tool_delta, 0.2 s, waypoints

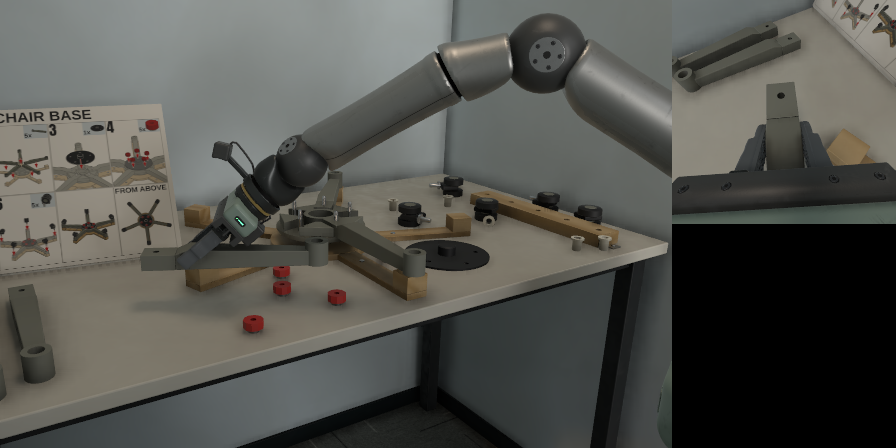R -220 341 925, -77 64 -6, -8 0 100, 36. Camera 427, 0 30 95, 100 -1 0

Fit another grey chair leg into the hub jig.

R502533452502499499490
